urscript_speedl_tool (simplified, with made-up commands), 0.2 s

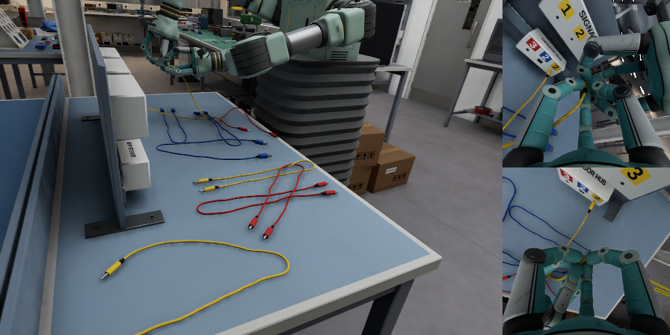R -291 197 1060, -27 96 -11, -43 -2 90, 4, tips 0 -15 132, 6 4 133, -6 5 132. L -265 194 1063, -96 10 -26, -9 -100 -2, 4, tips 0 10 146, 9 -6 147, -7 -6 147. Base. Camera 384, 4 46 89, 100 -8 0

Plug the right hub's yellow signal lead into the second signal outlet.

right: speedl(in_tool([0.000, 0.000, 0.000, 0.00, 0.00, 0.00]), a=5)
right: rq_move(245)
right: set_thumb([0.000, -0.025, 0.005])
right: set_index([0.016, 0.020, 0.011])
right: set_middle([-0.015, 0.025, 0.010])
left: speedl(in_tool([0.000, 0.000, 0.000, 0.00, 0.00, 0.00]), a=5)
left: rq_move(255)
left: set_thumb([0.000, 0.000, 0.000])
left: set_index([0.000, 0.000, 0.000])
left: set_middle([0.000, 0.000, 0.000])
set_base([0.000, 0.000, 0.00])
